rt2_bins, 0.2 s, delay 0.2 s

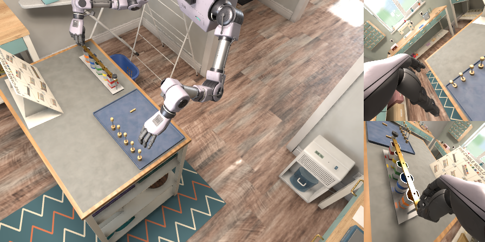R 536 -470 132, -1 0 -100, 68 73 0, 21, tips 15 29 124, 22 65 125, 5 66 125, -11 40 63, -27 38 57. L 592 425 292, 0 0 -100, -100 0 0, 96, tips 15 12 123, 26 -105 124, 5 -106 125, -16 -106 122, -40 -102 103. Base. Camera 930 944 1292, -40 -42 -82, -80 59 9

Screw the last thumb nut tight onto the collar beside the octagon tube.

0 127 128 129 129 129 101 238 129 129 128 128 128 128 128 128 128 128 129 126 128 128 127 128 128 128 128 128 128 0 128 128 128 128 128 128 128 128 128 128 128 128 128 128 128 128 128 128
